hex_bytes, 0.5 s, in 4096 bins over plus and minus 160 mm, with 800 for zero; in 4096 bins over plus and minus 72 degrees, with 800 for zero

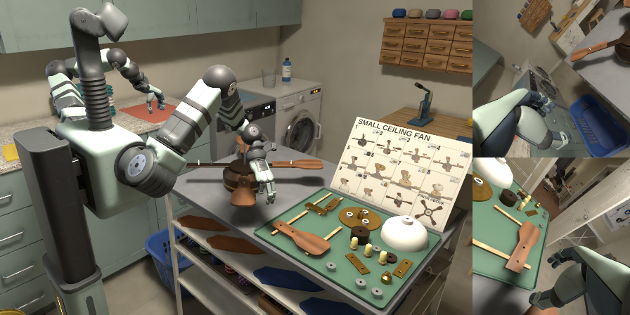R 86 588 984, -2 100 -1, 34 0 -94, 58, tips 12 4 105, 20 75 105, 5 75 105, -8 34 55. L -337 430 1421, 0 100 0, -60 0 -80, 48, tips 13 -9 104, 17 -70 106, 4 -70 105, -10 -71 103. Base. Camera 712, -1 42 91, 100 1 0

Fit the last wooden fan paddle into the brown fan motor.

93699286580B807A3346B8008008008008008008008008008008008008067FF7FF80080080066F800800800800800800800800800800800800800800800
